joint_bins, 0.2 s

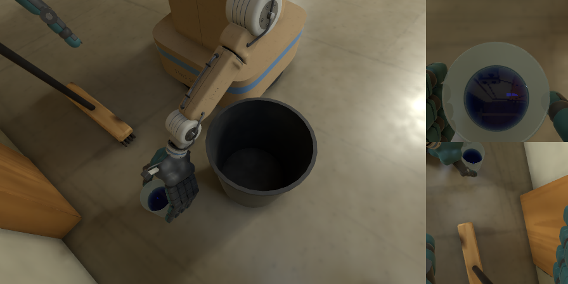R joints 53 3 105 19 -113 36, 650 -57 496, 27 31 -91, 95 -22 20, 156, tips 0 -96 181, 43 93 184, 14 93 184, -14 93 184, -43 93 184. L joints 36 8 47 1 -25 101, 676 250 86, 59 1 -81, 2 -100 0, 118, tips 0 72 182, 43 -72 184, 14 -72 184, -14 -72 184, -43 -72 184. Torso joints 87. Camera 706 548 833, -33 -34 -88, -63 77 -7

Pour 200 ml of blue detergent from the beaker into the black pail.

128 128 128 128 128 128 255 128 128 128 128 128 128 128 128 128 128 128 128 128 128 128 129 128 125 128 130 128 201 128 129 128 128 128 128 128 128 128 128 128 128 128 128 128 128
